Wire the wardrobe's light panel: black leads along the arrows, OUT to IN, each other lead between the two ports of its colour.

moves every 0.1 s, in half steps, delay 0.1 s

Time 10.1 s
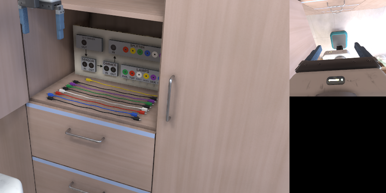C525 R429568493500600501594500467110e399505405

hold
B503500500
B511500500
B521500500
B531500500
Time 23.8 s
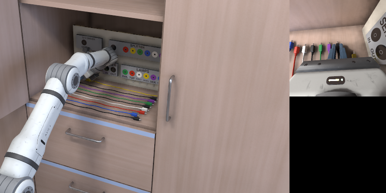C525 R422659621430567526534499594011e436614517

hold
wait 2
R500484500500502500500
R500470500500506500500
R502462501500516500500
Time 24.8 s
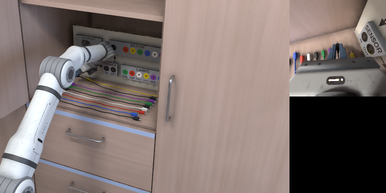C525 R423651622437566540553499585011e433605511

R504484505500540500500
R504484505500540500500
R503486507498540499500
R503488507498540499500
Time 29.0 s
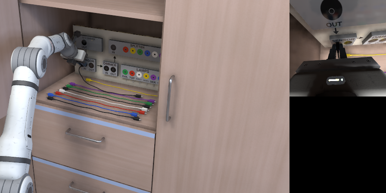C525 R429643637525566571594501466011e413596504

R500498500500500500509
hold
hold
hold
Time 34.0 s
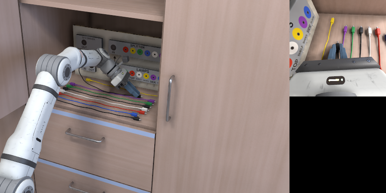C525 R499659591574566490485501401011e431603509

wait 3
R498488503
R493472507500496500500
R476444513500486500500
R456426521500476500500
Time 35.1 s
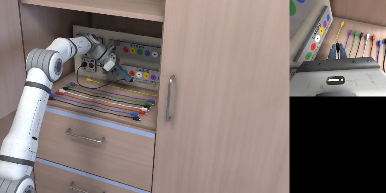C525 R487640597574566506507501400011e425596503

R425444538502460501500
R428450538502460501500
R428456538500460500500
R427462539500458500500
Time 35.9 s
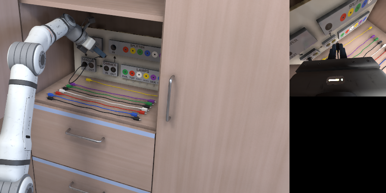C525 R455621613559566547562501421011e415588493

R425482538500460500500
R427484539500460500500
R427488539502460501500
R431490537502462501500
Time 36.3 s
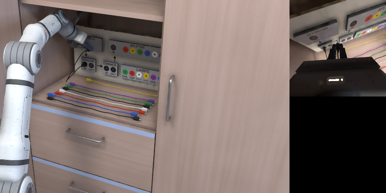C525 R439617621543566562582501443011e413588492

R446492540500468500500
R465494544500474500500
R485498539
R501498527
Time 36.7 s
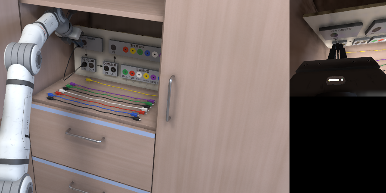C525 R427615629527566570593501464011e412590496

R503500514500498500500
R502500504
hold
hold
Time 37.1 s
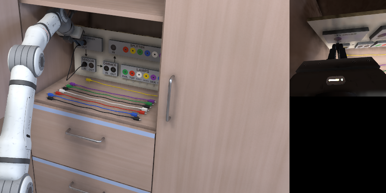C525 R427615633525566571594501466011e412593500

hold
hold
R502500504
R505500511
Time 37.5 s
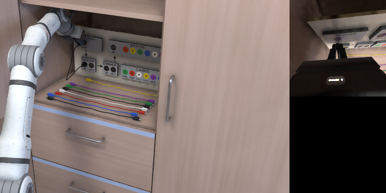C525 R427615633525566571594501466011e412593500

R507500515
R507500517501500498500
R506500516
R507502515
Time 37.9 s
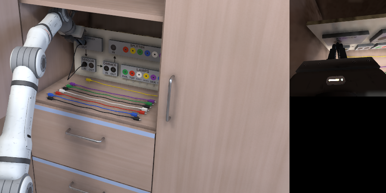C525 R428615635525566571594501466011e413595503

R507504515503500499500
R507504515
hold
hold
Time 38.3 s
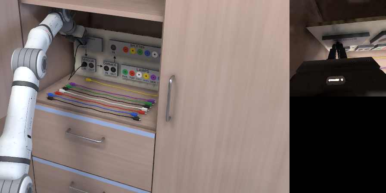C525 R429615637525566571594500466011e413597505

R504502505
R500500500500502500500
R501500498
hold
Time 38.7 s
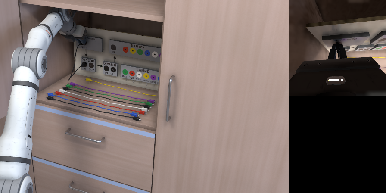C525 R429615637525566571594500466011e413596505

R501500498
R501500498500500500500
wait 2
R501500498500500500510
R501500498500500500509
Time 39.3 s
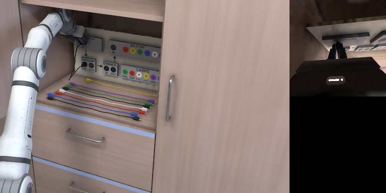C525 R429615637525566571594501466011e413596504

hold
hold
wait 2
R498494496503500499500
R496490492504500498500
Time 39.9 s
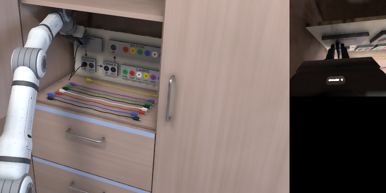C525 R429615637525566571594501466020e413596504

R496480485509500497500
R498476482513502495500
R512474472513508495500
R529484464511516495500
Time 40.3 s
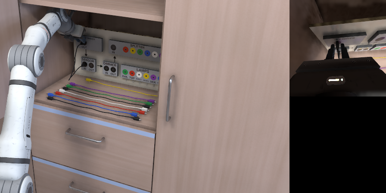C525 R429612634527560575594501465020e412592499

R558500458506524499500
R579512452503532502500
R592524452499538504500
R596530452498540503503
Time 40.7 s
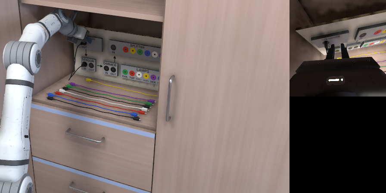C525 R440611626540556572587502450020e414587491

R600538454496540502500
R598542456498540503500
R596546459497540505500
R595548461497540505500
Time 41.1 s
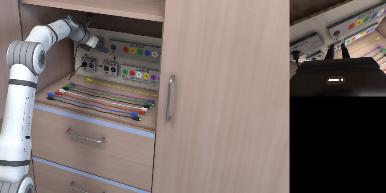C525 R460619616557558558569504428023e417587490

R595550461498540503500
R596550459498542503500
R596550459498542503500
R596550459496540502500
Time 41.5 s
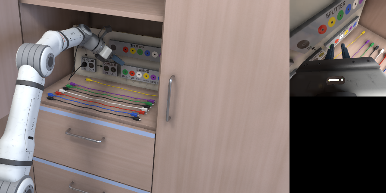C525 R481629608569562538545504411023e423590495

R594548458498540503500
R594546458498540503500
R596546459497540505500
R596546459497538505500
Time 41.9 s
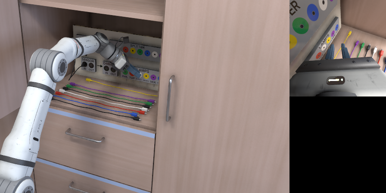C525 R501640600575564515517503401023e431597503

R588546464498536503500
R576540467499532502500
R555528477499524502500
R535516485499514502500
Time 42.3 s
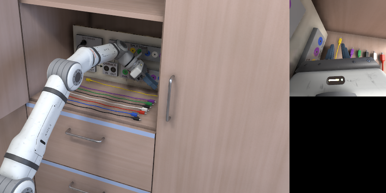C525 R520649593574567494490502401023e441608511

R515506493500506500500
hold
hold
hold
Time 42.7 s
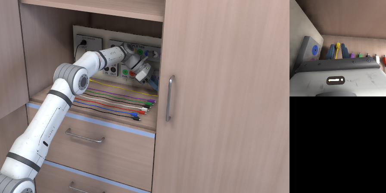C525 R525652591573567489483501401023e444612513

hold
R509508497498502499500
R519518496498504499500
R522528496
R517530497500502500500
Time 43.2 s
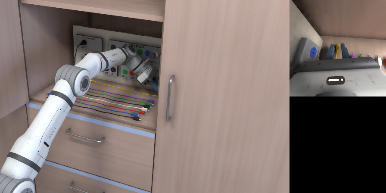C525 R528654590573567487482501402023e445613514

R508526498
R504520501
hold
hold
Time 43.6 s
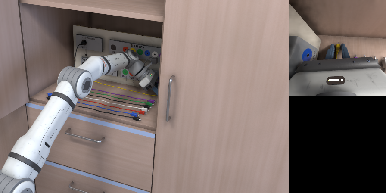C525 R529659590573567486481501402023e447615514

R498500499500500500477
hold
hold
hold
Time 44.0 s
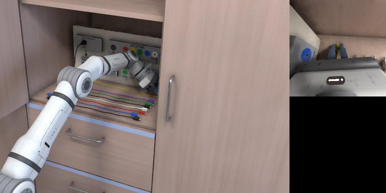C525 R529659590573567486481500402012e447615514

hold
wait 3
R498486499
R495472497500496500500
R487462498500484500500
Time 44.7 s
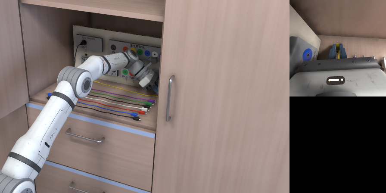C525 R529658590573567486481501402011e447615514

R480462501500472500500
R474468506500464500500
R473476511502462501500
R475480512502460501500
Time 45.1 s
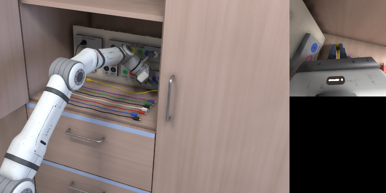C525 R525651591575566502502500400011e443605507

R475482512500460500500
R473484511500460500500
R473486511500460500500
R475486512500460500500
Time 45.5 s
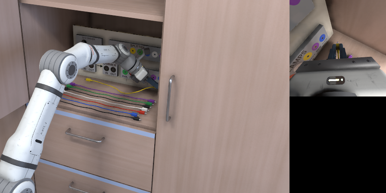C525 R519647593571566524531500405011e439595498

R475488512500460500500
R475492512502460501500
R474492509502460501500
R473492511500460500500
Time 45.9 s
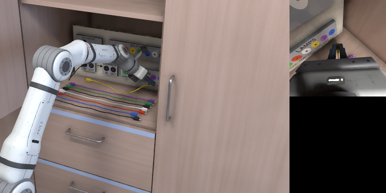C525 R514645596561566544558500418011e437590490

R472494512500460500500
R475496512499460502500
R475496512500460500500
R473496511500460500500
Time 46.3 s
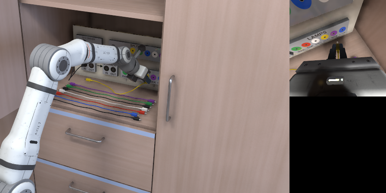C525 R508644598546566559579500438011e436587485

R475498512500460500500
R482496519500464500500
R488496528500472500500
R498498530500484500500
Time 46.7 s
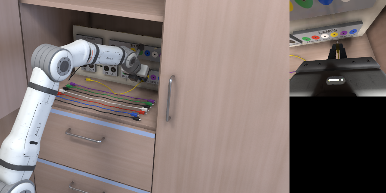C525 R504643601529566569592500461011e438587483

R505500528500492500500
hold
R501500506
hold
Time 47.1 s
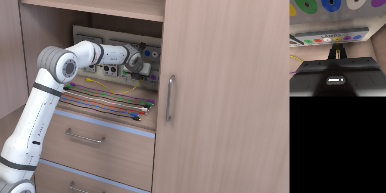C525 R504643606525566571594500466011e441589487

hold
R502500504
R503500509
R504500515
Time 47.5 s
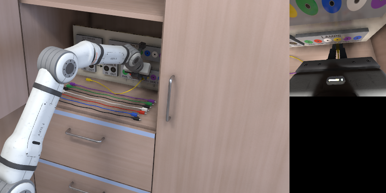C525 R504643606525566571594500466011e441590487

R506502516
R507500515
R505502513503502499500
R504502515
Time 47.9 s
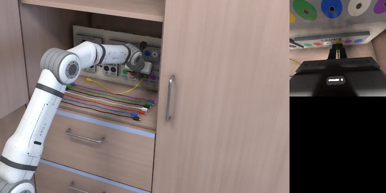C525 R505643609525566570594500466011e442592490

R504502512
R503502509
hold
hold
R502500504
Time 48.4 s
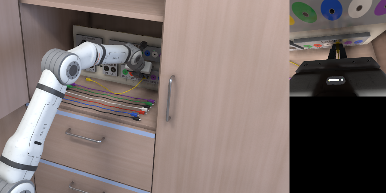C525 R505643610526566570594500466011e443592491

R500498500500500500500
R498498499
hold
hold
R498498499500498500510
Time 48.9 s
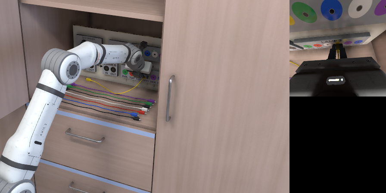C525 R505643610526566570594500465011e442592490

R498498499500498500509
hold
hold
hold
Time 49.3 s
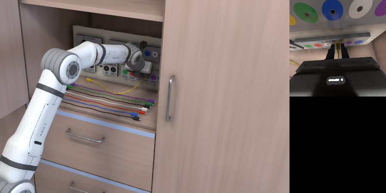C525 R505643610525566570594500466020e442592490

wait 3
R501494496
R498488492
R494478484
R492472480500502500500
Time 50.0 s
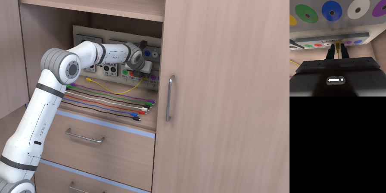C525 R505642609525566571594500466020e442591489

R494472477500510500500
R498482474500518500500
R504494473500528500500
R509500472500534500500
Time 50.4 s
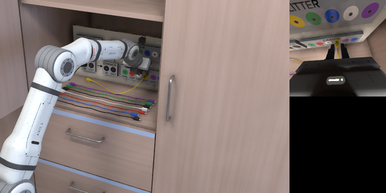C525 R504637604530566569592500460020e439588485

R510504475500538500500
R510506475500540500500
R511508474500542500500
R511506474500542500500
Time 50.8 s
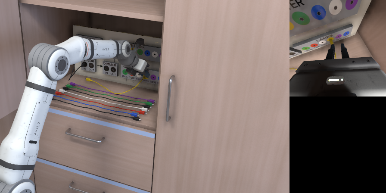C525 R506638600545566560580500440020e435586484

R511506474500540500500
R509506472500540500500
R509506472500542500500
R508506474500542500500
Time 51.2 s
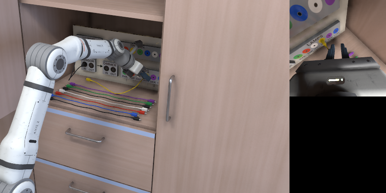C525 R509639593562566542556501417020e433587486

R509508477500540500500
R507508476500540500500
R506512477500540500500
R505514479500540500500
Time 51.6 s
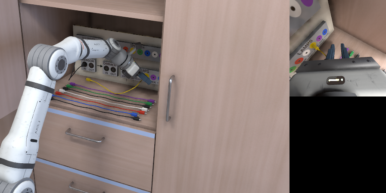C525 R511641588571566522529501404020e433589490

R504516481500540500500
R503518482500540500500
R500524486498540499500
R501526488498540499500
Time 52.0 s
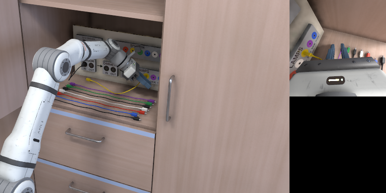C525 R511644584575567501500502400020e434594497

R500528490500540500500
R498526492500536500500
R497522493500526500500
R498514496500518500500
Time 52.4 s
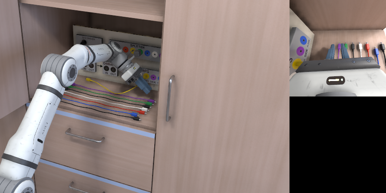C525 R511650582572567480472501404020e437603507

hold
R500502500
hold
hold
R507508497499500502500
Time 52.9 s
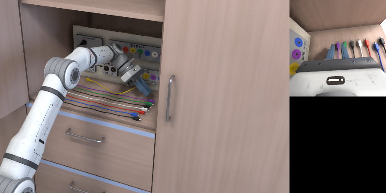C525 R511652581570567474464502407020e438606510

R512518494499502502500
R515528493
R513530495
R511524495
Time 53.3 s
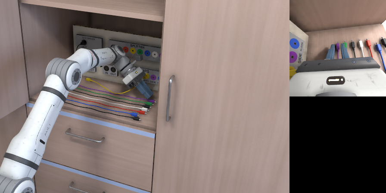C525 R513655580569567473463501407020e439606510

R507516497
hold
R501502498
R501500498500500500480
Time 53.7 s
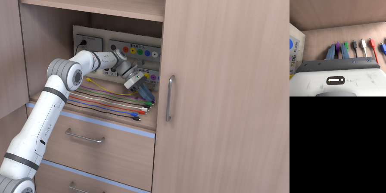C525 R514659580569567473463501407020e440607510

hold
hold
R500500500
hold
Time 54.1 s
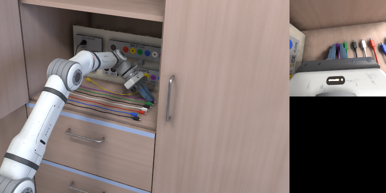C525 R515659580569567473464501407012e440607510

hold
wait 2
R500492500
R500482500500496500500
R501468503500490500500
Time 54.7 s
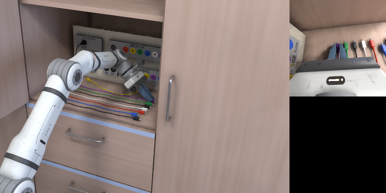C525 R515658580569567474464501407011e440607510

R501462503500482500500
R499462504500472500500
R500464507500466500500
R499468509500462500500
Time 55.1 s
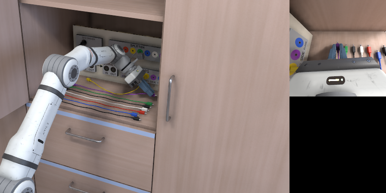C525 R515651581573567485479501402011e438602505

R499472512500460500500
R496474512502460501500
R495478514502460501500
R495482514500460500500
